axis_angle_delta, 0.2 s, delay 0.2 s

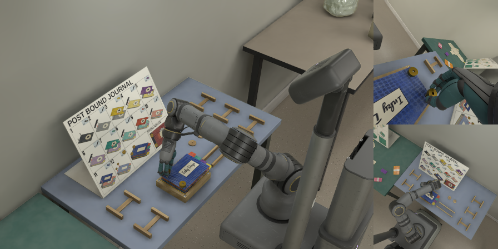R 411 164 76, 0 -1 -100, -21 98 -1, 16, tips 13 24 104, 18 52 105, 4 53 105. Base. Camera -306 1083 1264, 44 -63 -64, -80 -60 4

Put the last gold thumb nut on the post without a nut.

position: 0.0 0.2 -0.2; rotation: 0.85 -0.24 0.47 0.7; gripper: 0.0; thumb: 0.1 1.5 -0.5; index: -0.1 -1.0 -0.3; middle: 0.1 -0.7 -0.3
base: 0.0 0.0 0.0
